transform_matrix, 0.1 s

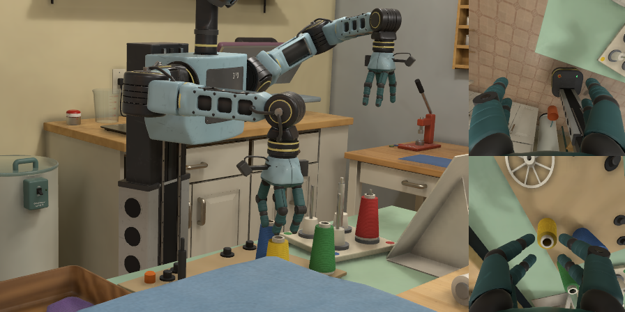R 509 -453 141, 0 0 -100, -79 62 0, 34, tips 19 -25 131, 19 25 131, -19 25 131, -19 -25 131. L 449 298 316, 0 0 -100, 0 -100 0, 112, tips 19 66 131, 19 -66 131, -19 -66 131, -19 66 131. Base. Camera 1075 -1655 524, -48 86 -19, 87 49 3
right matrix: -0.618 -0.786 -0.001 0.509 -0.786 0.618 -0.005 -0.453 0.004 -0.002 -1.000 0.141; gripper: 0.034; thumb: 0.019 -0.025 0.131; index: 0.019 0.025 0.131; middle: -0.019 0.025 0.131; ring: -0.019 -0.025 0.131
left matrix: 1.000 0.001 -0.002 0.449 0.001 -1.000 0.000 0.298 -0.002 0.000 -1.000 0.316; gripper: 0.112; thumb: 0.019 0.066 0.131; index: 0.019 -0.066 0.131; middle: -0.019 -0.066 0.131; ring: -0.019 0.066 0.131
base: 0.000 0.000 0.000

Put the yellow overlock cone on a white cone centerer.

right matrix: -0.618 -0.786 -0.002 0.508 -0.786 0.618 -0.006 -0.453 0.006 -0.002 -1.000 0.133; index: 0.019 0.026 0.131; middle: -0.019 0.026 0.130
left matrix: 1.000 0.000 -0.001 0.449 0.000 -1.000 0.000 0.298 -0.001 0.000 -1.000 0.316
